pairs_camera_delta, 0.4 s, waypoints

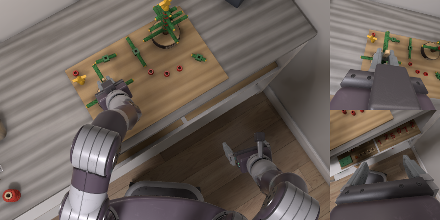R 241 104 1201, -17 -38 91, 96 -28 7, 94. L -190 -85 1213, -39 -44 81, 85 -51 13, 21. Base. Camera 2163, 1 -22 -97

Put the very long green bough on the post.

R: position x=+0 y=+0 z=+0 | L: position x=-1 y=+15 z=+63 rotation rx=+0.1 ry=+0.2 rz=+0.2 grip=-21 | base forward=+0 left=+0 turn_left=+0.0
